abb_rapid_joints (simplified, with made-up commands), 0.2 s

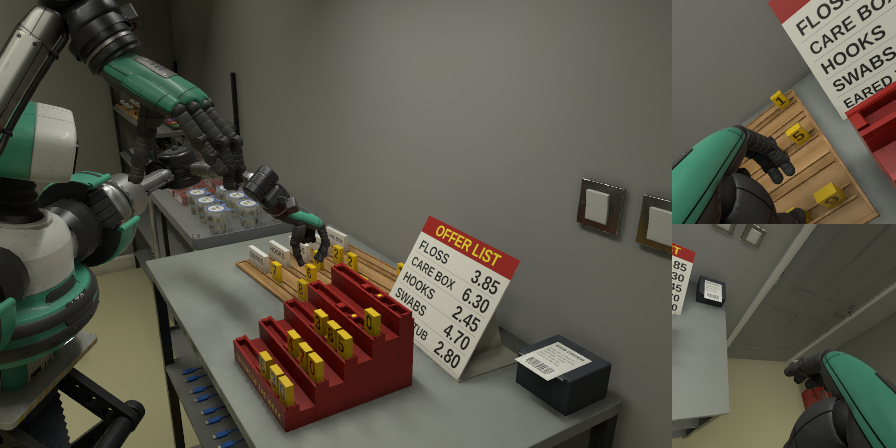R joints 137 45 -66 82 -93 115 -143, 455 -235 499, 0 0 -100, 100 0 0, 96, tips 15 -12 123, 21 106 124, 4 106 125, -13 107 122, -28 104 102. L joints 128 76 -112 121 62 -88 83, 494 353 144, 1 1 -100, -77 -64 -1, 32, tips 15 -23 125, 24 -70 125, 6 -70 125, -10 -40 66, -21 -39 60. Torso joints 217. Base. Camera 698 -833 660, -11 93 -34, 99 11 -1
T_ROB_R: MoveAbsJ [137.0,44.6,-66.1,82.2,-92.9,114.6,-143.1], v10, fine, tool0;
T_ROB_R: g_MoveTo 96.0;
T_ROB_R: Set_thumb [14.9,-12.0,123.1];
T_ROB_R: Set_index [21.1,105.6,124.2];
T_ROB_R: Set_middle [3.9,106.3,125.3];
T_ROB_R: Set_ring [-12.5,106.7,121.6];
T_ROB_R: Set_little [-28.1,104.4,102.2];
T_ROB_L: MoveAbsJ [128.1,76.3,-111.7,120.6,61.7,-87.7,83.1], v10, fine, tool0;
T_ROB_L: g_MoveTo 32.2;
T_ROB_L: Set_thumb [15.3,-22.8,124.6];
T_ROB_L: Set_index [23.9,-69.7,125.1];
T_ROB_L: Set_middle [5.9,-70.3,125.2];
T_ROB_L: Set_ring [-10.0,-39.9,65.7];
T_ROB_L: Set_little [-21.4,-38.9,59.9];
Set_torso [216.9];
Set_base [0.0,0.0,0.0];

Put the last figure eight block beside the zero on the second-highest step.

T_ROB_R: MoveAbsJ [137.0,44.6,-66.1,82.2,-93.0,114.5,-143.1], v10, fine, tool0;
T_ROB_L: MoveAbsJ [125.5,83.5,-113.2,122.7,57.6,-84.7,80.5], v300, fine, tool0;
T_ROB_L: g_MoveTo 32.1;
T_ROB_L: Set_thumb [15.5,-22.8,124.6];
T_ROB_L: Set_index [23.9,-69.8,125.0];
T_ROB_L: Set_middle [5.9,-69.8,125.2];
T_ROB_L: Set_ring [-10.0,-39.9,65.8];
T_ROB_L: Set_little [-21.2,-38.9,60.0];
